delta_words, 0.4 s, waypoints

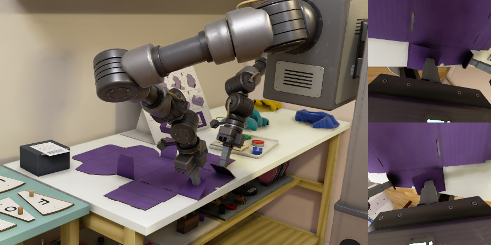R 163 548 1526, -22 91 -36, 48 42 77, 0. L 71 548 1377, 22 90 36, 49 -43 76, 0. Camera 1390, 2 26 97, 100 -6 0

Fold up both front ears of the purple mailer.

R left 7 down 9 near 12 open 1 L right 8 down 10 away 12 tipaway 0
